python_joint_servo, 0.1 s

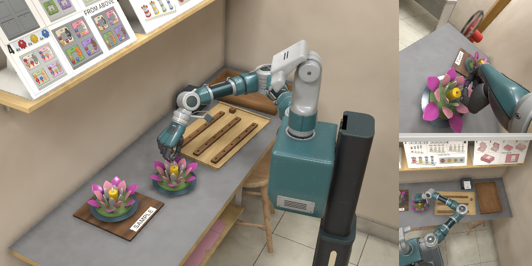R joints 82 65 -88 108 111 -50 -41, 491 -140 99, 4 10 -99, 28 95 11, 0, tips 18 37 106, 20 51 107, 6 45 64, -10 42 58, -22 41 53. Torso joints 649. Base. Camera -10 1113 1125, 25 -79 -56, -95 -30 0
arm.servo_j([1.432, 1.133, -1.537, 1.887, 1.942, -0.875, -0.717])
arm.gripper.move(0.000)
arm.move_thumb(0.018, 0.037, 0.106)
arm.move_index(0.020, 0.051, 0.107)
arm.move_middle(0.006, 0.045, 0.064)
arm.move_ring(-0.010, 0.042, 0.058)
arm.move_little(-0.022, 0.041, 0.053)
torso.move(0.649)
base.move(0.000, 0.000, 0.000)

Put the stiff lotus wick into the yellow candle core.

arm.servo_j([1.429, 1.133, -1.537, 1.886, 1.940, -0.873, -0.720])
arm.move_thumb(0.018, 0.041, 0.104)
arm.move_index(0.020, 0.049, 0.106)
arm.move_ring(-0.011, 0.042, 0.057)
arm.move_little(-0.021, 0.041, 0.052)
